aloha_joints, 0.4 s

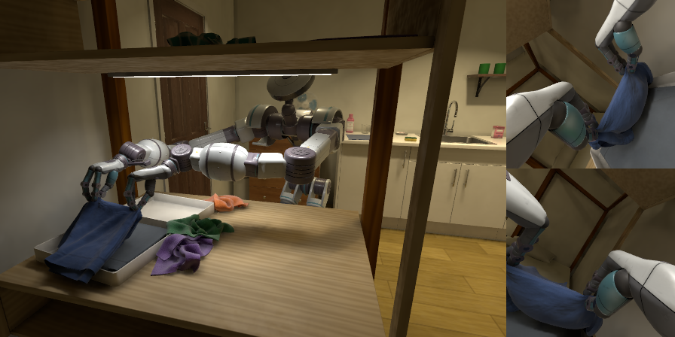R joints 88 52 -47 86 44 -34 27, 986 -376 1000, 56 11 -82, 82 10 57, 0, tips 17 41 153, 30 61 154, 3 62 155. L joints 113 8 -84 79 16 -65 59, 952 -195 993, 56 11 -82, -80 36 -49, 0, tips 21 -42 153, 31 -58 153, 7 -56 152. Torso joints 378. Base. Camera 1504 642 1383, -81 -52 -27, -53 84 0
[1.968, 0.140, -1.474, 1.371, 0.274, -1.139, 1.024, 0.00, 0.021, -0.042, 0.153, 0.031, -0.058, 0.153, 0.007, -0.056, 0.152, 1.543, 0.913, -0.827, 1.493, 0.767, -0.599, 0.480, 0.00, 0.017, 0.041, 0.153, 0.030, 0.061, 0.154, 0.003, 0.062, 0.155, 0.378, 0.000, 0.000, 0.000]

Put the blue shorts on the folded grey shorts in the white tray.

[1.947, 0.150, -1.495, 1.433, 0.257, -1.186, 1.062, 0.00, 0.025, -0.073, 0.140, 0.028, -0.039, 0.144, 0.007, -0.050, 0.149, 1.480, 0.959, -0.813, 1.561, 0.740, -0.595, 0.523, 0.00, 0.025, 0.075, 0.140, 0.028, 0.040, 0.144, 0.007, 0.050, 0.149, 0.379, 0.000, 0.000, 0.000]
